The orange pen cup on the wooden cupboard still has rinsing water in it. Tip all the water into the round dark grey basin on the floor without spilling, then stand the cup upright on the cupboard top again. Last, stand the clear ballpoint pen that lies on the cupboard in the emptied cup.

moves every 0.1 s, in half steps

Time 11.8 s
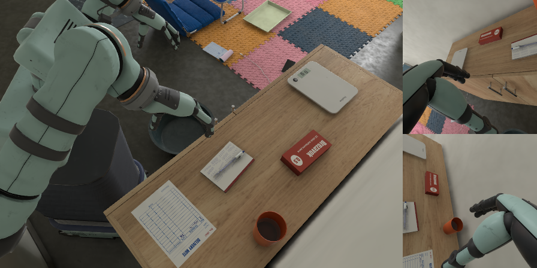C558 R490607321500600500600500495081t513490603i518589604m503590605e423601275 L469632404500600500400500505081t513510603i518411604m503410605e441607477

R497498501 L497498501
R498506492500502500500 L506500492496500499500
R502518480500504500500e510520482 L518506478491500499500
R504532466500508500500e512534472 L533514459487498498500
R505544455500510500500e508542464 L547520445480498498500
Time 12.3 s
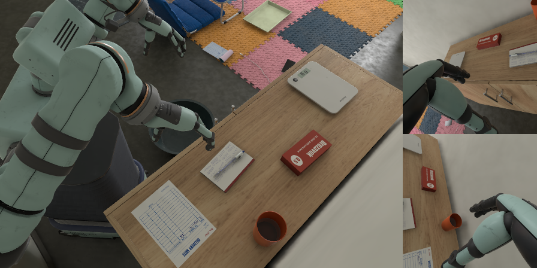C558 R491613315500600500600500490081t513490603i518589604m503590605e424605271 L475635397501600492400501504081t513510603i518411604m503410605e445609475

R507552447500512500500 L557524435472498498500
R507552447500512500500 L560526430470498498500
R506552446500512500500 L560526430467498499500
R506554446500514500500 L560526430465496498500
R506554446500514500500 L560526430465496498500
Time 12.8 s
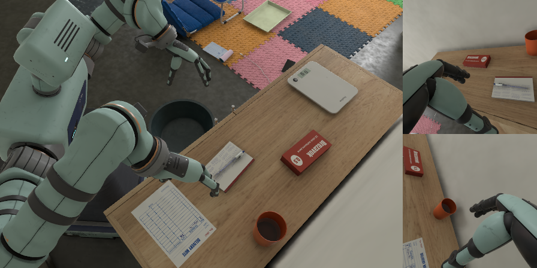C558 R493629300500600501598500478081t513490603i518589604m503590605e420616260 L492642377501593464400502501081t513510603i518411604m503410605e459618466

R506554446500512500500 L562526431463498497500
R506554449500512500500 L562528431463498497500
R506552449497512501500 L559528432463496497500
R507552447497514501500 L559526432462496498500
R507554447500514500500 L561526433462496498500
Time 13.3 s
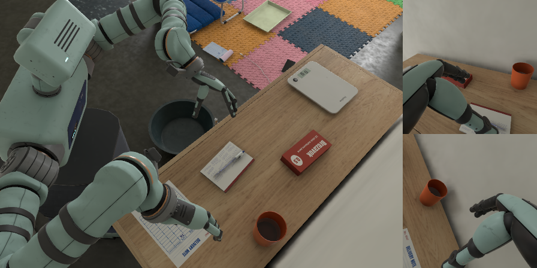C558 R496644285500600500594500467081t513490603i518589604m503590605e415624254 L510650357503577436400502498081t513510603i518411604m503410605e470633457

R506552449500512500500 L561528433463496497500
R504550452500512500500 L559528432463496497500
R504542459500510500500 L559528432463496497500
R503530468500508500500 L560530430464496499500
R501516481 L560530430464496499500
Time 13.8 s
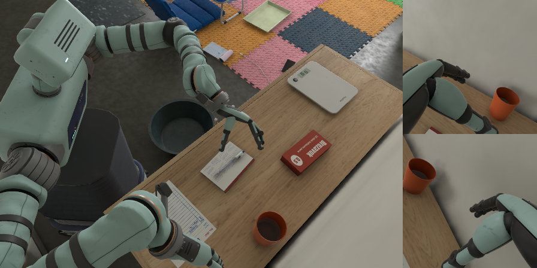C558 R498657273500600501591501458081t513490603i518589604m503590605e411630250 L527658336505552415400501494081t513510603i518411604m503410605e477651443

R499504494 L558530430465496498500
L554528435468496497500
L546522444472496498500
L535518456480496498500
L527514468485498497500
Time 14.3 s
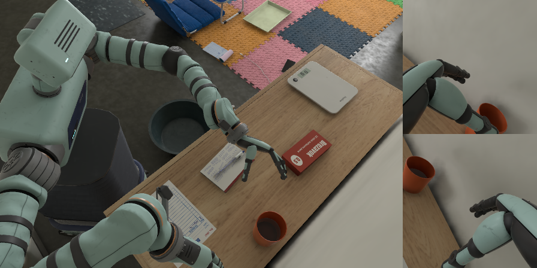C558 R498657272500600501591500458081t513490603i518589604m503590605e410630250 L540664320508531405400500492081t513510603i518411604m503410605e477664424

L516506480489498498500
hold
hold
hold
hold
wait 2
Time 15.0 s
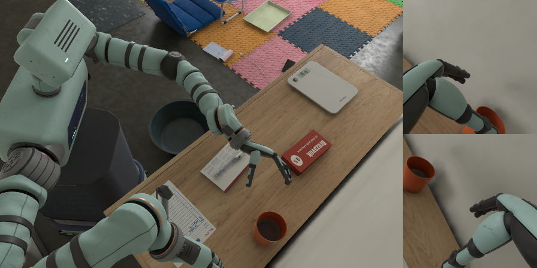C558 R498657272500600501591500458081t513490603i518589604m503590605e410630250 L541665318509528404400500491081t513510603i518411604m503410605e476666420

R498494503 L495494504
R497492505 L495492504
hold
hold
hold
R499502502 L496502502
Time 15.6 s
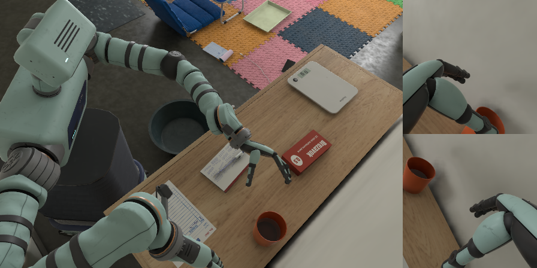C558 R498657273500600501591500458081t513490603i518589604m503590605e411630250 L541665318509528404400500491081t513510603i518411604m503410605e476666420

R502518501e514528497 L499520502499500502500e501554488
R502536501499500502500e523560494 L501540503e503606478
R504552501e526576494 L503556502501500503500e502628472
R504552501e520574492 L503554502e498622467
R496542502500500500500e516566494 L497542501e497606469
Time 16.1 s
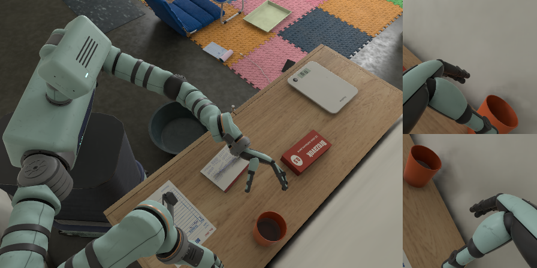C558 R499669272499600500591501458081t513490603i518589604m503590605e414645248 L542677318508528404400498491081t513510603i518411604m503410605e476691415

R493528503e517560497 L492526502e502590470
R491518503e517560497 L491516503499500497500e501584464
R492508502499500497500e518554498 L493504503498500496500e497572459
R494494501e513528499 L494490501e492536465
R493488503e507506500 Le492508483
